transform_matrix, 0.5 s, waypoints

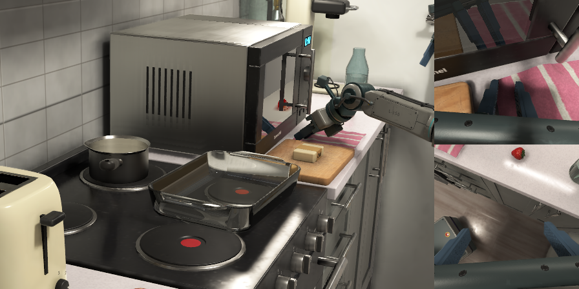R 719 -253 1084, 20 38 -90, 86 -52 -3, 110. L 770 235 929, 76 10 -64, 14 -99 0, 24. Camera -503 1619 1451, 73 -62 -29, -64 -77 4
right matrix: 0.476 0.855 0.204 0.719 0.765 -0.517 0.384 -0.253 0.434 -0.027 -0.901 1.084; gripper: 0.110
left matrix: 0.638 0.135 0.758 0.770 0.088 -0.991 0.103 0.235 0.765 0.001 -0.644 0.929; gripper: 0.024

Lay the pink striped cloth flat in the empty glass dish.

right matrix: 0.476 0.855 0.204 0.719 0.765 -0.517 0.384 -0.253 0.434 -0.026 -0.901 1.084
left matrix: 0.639 0.126 0.759 0.771 0.082 -0.992 0.096 0.236 0.765 0.001 -0.644 0.925; gripper: 0.020
